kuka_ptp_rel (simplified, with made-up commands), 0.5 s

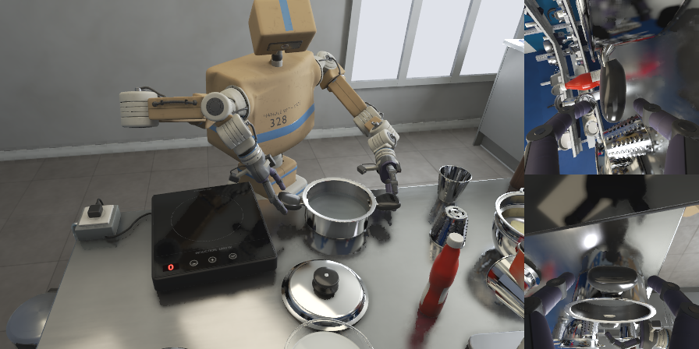R joints 9 109 16 130 -57 22 15, 369 -351 73, 39 35 -85, -66 75 0, 88, tips 0 -53 146, 0 52 147. L joints 61 -1 -51 74 -21 -23 38, 592 -138 64, 60 -78 -19, 1 25 -97, 51, tips 0 34 146, 0 -33 147. Torso joints 314. Camera 893 -1002 715, -56 61 -56, 74 67 0

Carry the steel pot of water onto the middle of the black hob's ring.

R: PTP_REL {A1 -4.52, A2 0.88, A3 0.48, A4 0.20, A5 3.29, A6 -2.83, A7 0.35}
R: GRIP(87.9)
L: PTP_REL {A1 0.48, A2 -0.87, A3 -0.18, A4 -1.99, A5 0.45, A6 0.91, A7 -0.51}
L: GRIP(50.7)
